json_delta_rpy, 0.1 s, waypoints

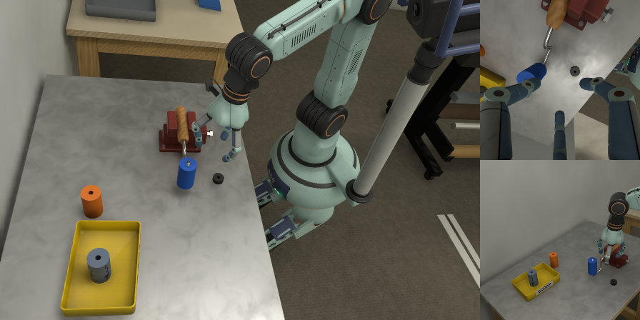R 358 73 159, 12 1 -99, -93 34 -11, 69, tips 0 -42 147, 37 22 146, -37 21 147. Base. Camera 706 622 828, -42 -53 -73, -88 42 20

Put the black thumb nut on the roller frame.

{"arm": {"position": {"x": -20.6, "y": -4.6, "z": -15.2}, "rotation": {"roll": -0.9, "pitch": 4.1, "yaw": 2.4}, "thumb": {"thumb_x": 0.0, "thumb_y": -0.7, "thumb_z": -0.1}, "index": {"index_x": 0.9, "index_y": 0.7, "index_z": -0.1}, "middle": {"middle_x": -0.9, "middle_y": 0.8, "middle_z": 0.0}}, "base": {"forward": -0.1, "left": -0.4, "turn_left": 0.0}}
